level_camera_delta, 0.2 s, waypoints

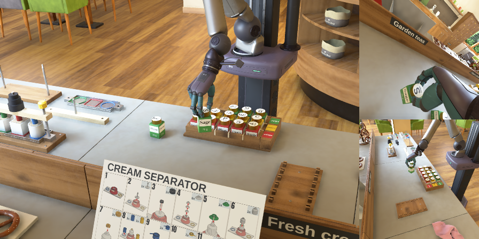R 54 705 1344, 0 100 -1, -66 -1 -75, 31, tips 15 23 124, 24 68 125, 6 68 125, -10 43 56, -22 42 51. Base. Camera 881, -2 48 88, 100 5 0

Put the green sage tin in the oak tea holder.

R520493561501515501485t501515497i499493498m500494498r500500500l500500500 B500500500
